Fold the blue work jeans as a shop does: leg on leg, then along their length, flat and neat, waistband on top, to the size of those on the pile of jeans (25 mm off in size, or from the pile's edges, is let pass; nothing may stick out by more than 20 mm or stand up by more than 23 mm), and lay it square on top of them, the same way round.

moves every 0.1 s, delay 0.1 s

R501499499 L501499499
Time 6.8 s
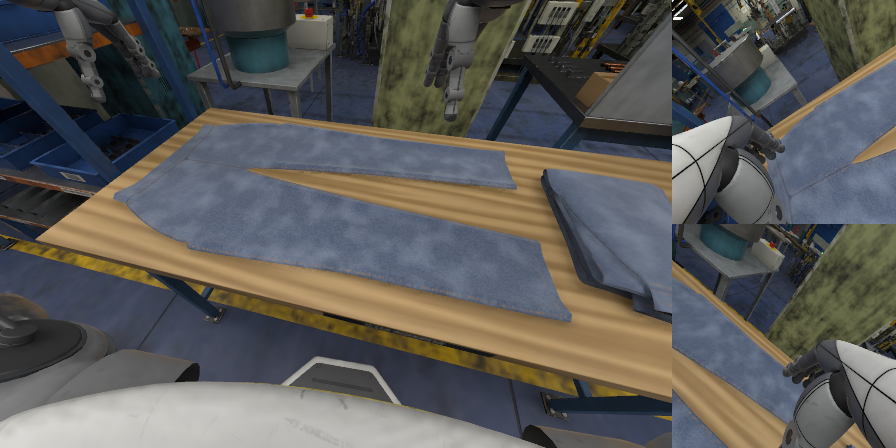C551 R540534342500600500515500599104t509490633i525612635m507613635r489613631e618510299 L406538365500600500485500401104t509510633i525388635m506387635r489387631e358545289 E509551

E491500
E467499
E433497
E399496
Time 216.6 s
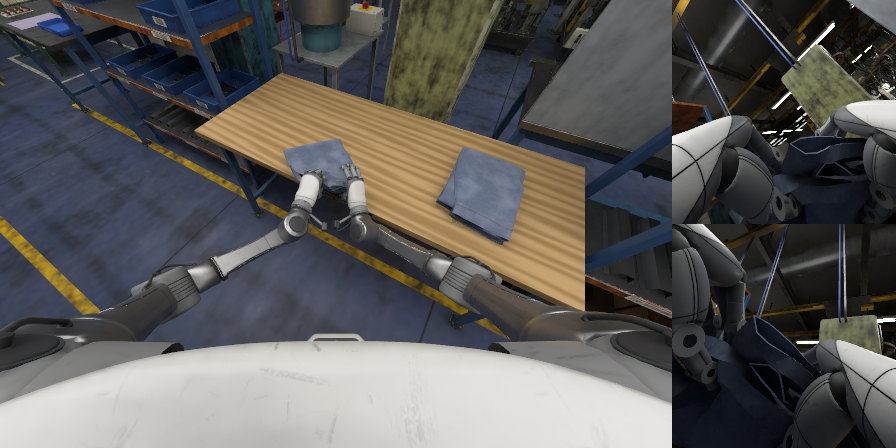C557 R507656399462540584518415549076t511504634i525596636m507596636r489597632e579628289 L489649391523557579484582445009t515469635i525445636m507444637r489448632e407626283 E500557

R506491501500498495500 Lt502481495
R505492500501498495500 L500500498t502481495
R504492500501498495500t500502500 L500500498t502481495
R503492500500497495500 Lt502481495
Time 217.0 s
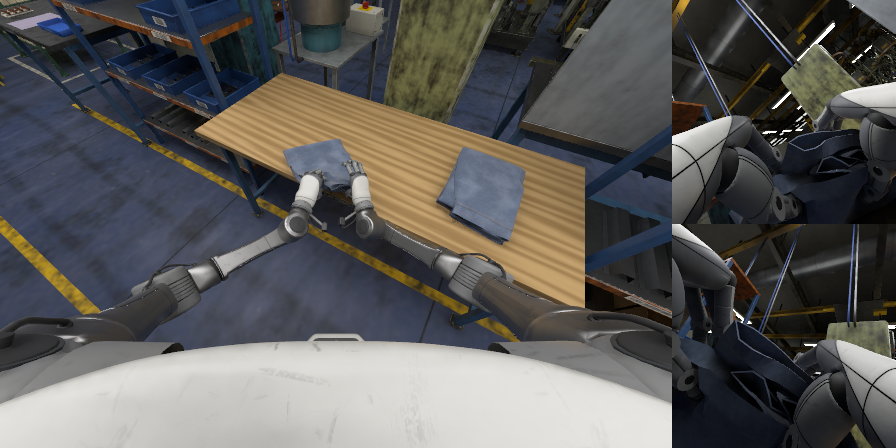C557 R510653400463543582510414550076t511504634i525596636m506596636r489597632e584626289 L489649391523557579484582445009t515469635i525445636m507444637r489448632e407626283 E500557

R503491501500497495500 L500500499t502481495
R503491500501498494500 Lt502481495
R504492500501498494500 L500500499t502481495
R503492500500498495500 Lt502481495
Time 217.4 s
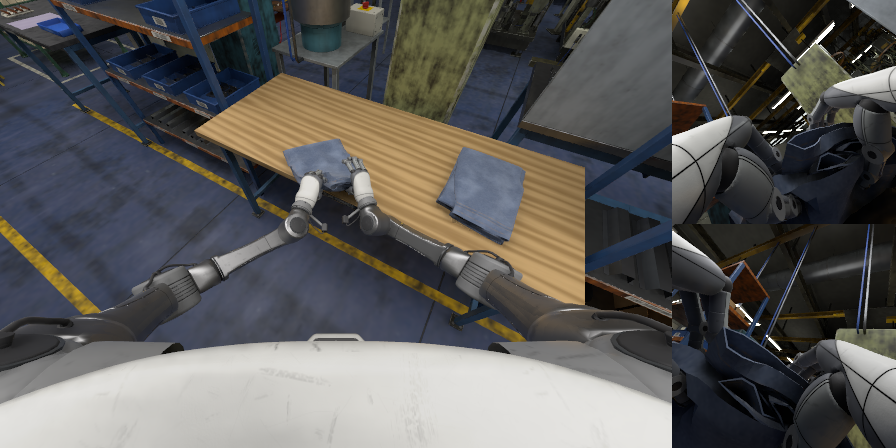C557 R511651401464545581502413549076t511504634i525596636m506596636r489597632e588624290 L489650391523557579484582445009t515469635i525445636m507444637r489448632e408626283 E500557

R503492501500498496500 L500500498t502481495
R503493500501498496500t500503500 Lt502481495
R502494500501498496500 Lt502481495
R501495500t501503499 L500499499t502481495
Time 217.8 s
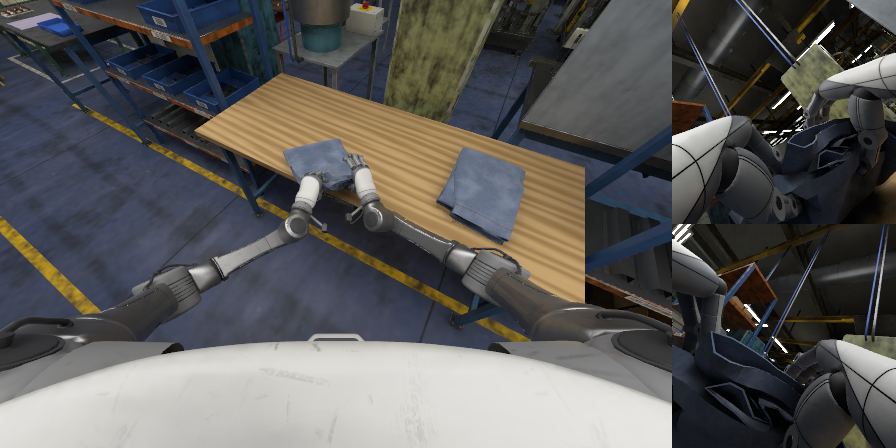C557 R512648401465547581495413549076t511504634i525596636m506596636r489597632e591622291 L489650391523557579484582445009t515469635i525445636m507444637r489448632e408626283 E500557

R501497499500500499500 Lt502481495
Lt502481495
Lt502481495
R500498499 Lt502481495
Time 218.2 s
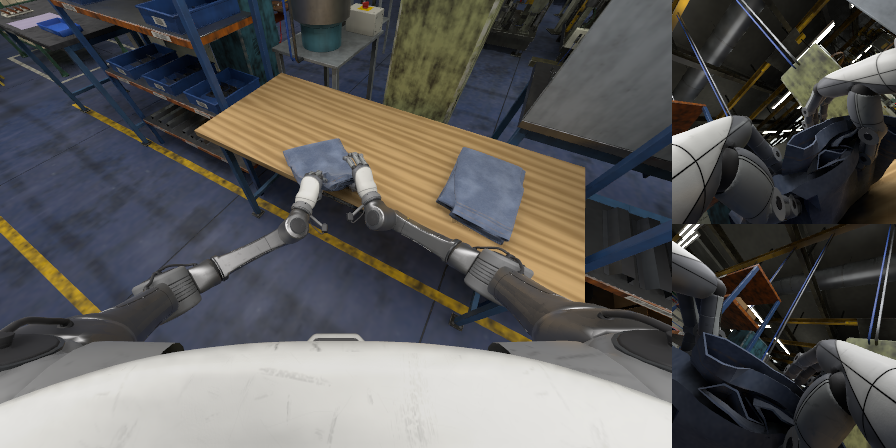C557 R512648401465548581492413548074t511506633i525596636m506596636r489597632e592622291 L489650391523557579484582445009t515469635i525445636m507444637r489448632e408626283 E500557

Rt500501501 Lt502481495
Lt502481495
Lt502481495
Lt502481495
Lt502481495
Ri500499500m500499500r500499500 Lt502481495
R501501497t501505500i500496500m500495500r500496500 Lt502481495
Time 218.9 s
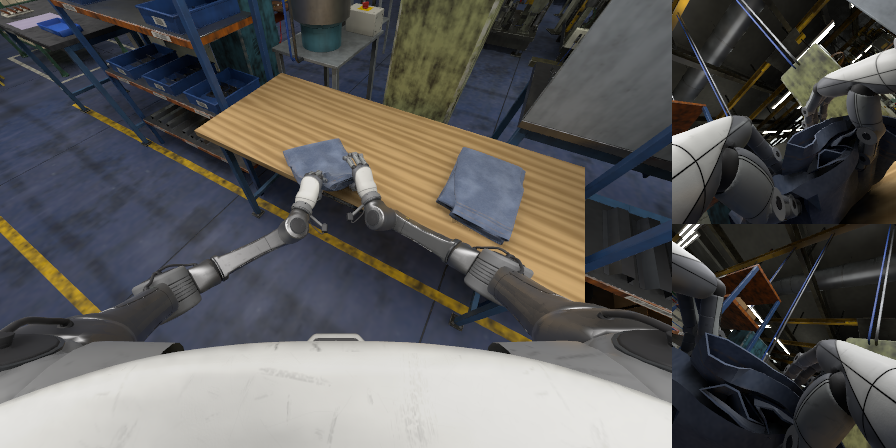C557 R512647402465548581492413548075t511505634i525596636m506596636r489597632e592622291 L489650391523557579484582445009t515469635i525445636m507444637r489448632e408626283 E500557

R502504496500500499500r500495500 Lt502481495
R502504496i500496500m500495500r500495500 Lt502481495
R501502497500499499500t501505500i500495500m500495500r500495500 Lt502481495
R500501498500499499500t501505500m500495500r500495500 Lt502481495
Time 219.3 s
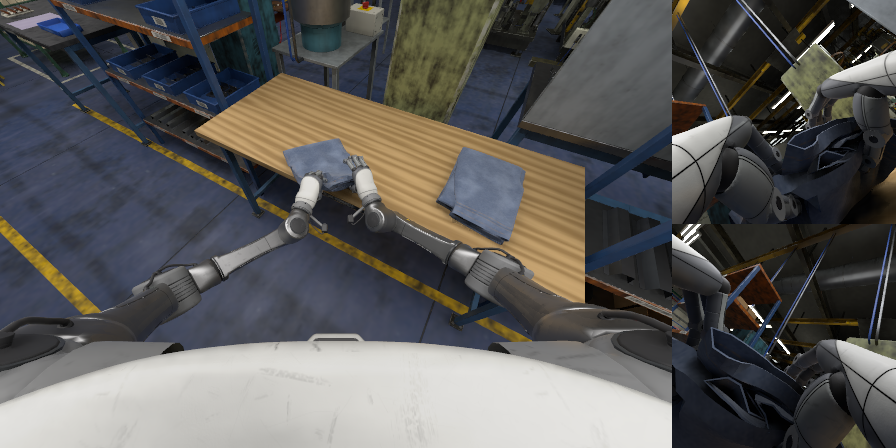C557 R513649401466548581492413548068t512507634i525592636m506591636r489591632e592622291 L489650391523557579484582445009t515469635i525445636m507444637r489448632e408626283 E500557

R500500498499499498500t501505500i500495500m500495500r500495500 Lt502481495
R500501498t501505500i500495500m500495500r500495500 Lt502481495
R500501498500500498500t501505500i500495500m500494500r500495500 Lt502481495
R500500498500500498500t501505500i500495500m500494500r500495500 Lt502481495
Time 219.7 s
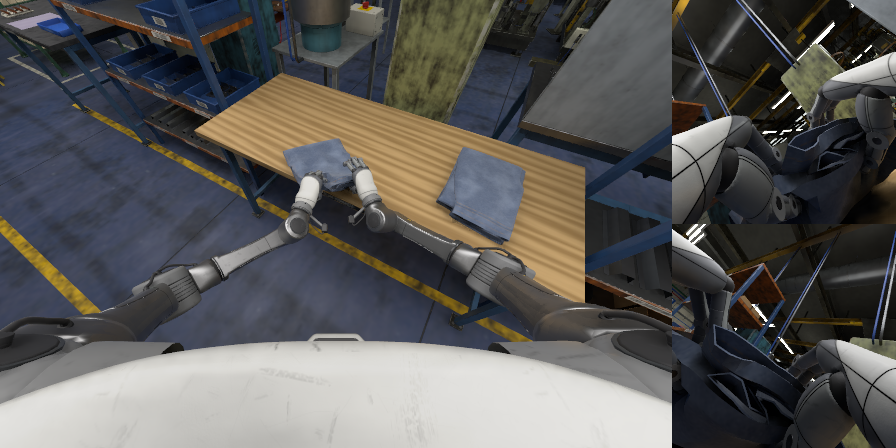C557 R513650400466550580489414549057t512511634i525585636m506584636r489585632e592622291 L489650391523557579484582445009t515469635i525445636m507444637r489448632e408626283 E500557

R500500497t501505500i500495500m500494500r500495500 Lt502481495
R501500498500499499500t501505500i500495500m500494500r500495500 Lt502481495
R501501498500499498500t501505500i500494500m500494500r500494500 Lt502481495
R501501498t501506500i500494500m500494500r500494500 Lt502481495
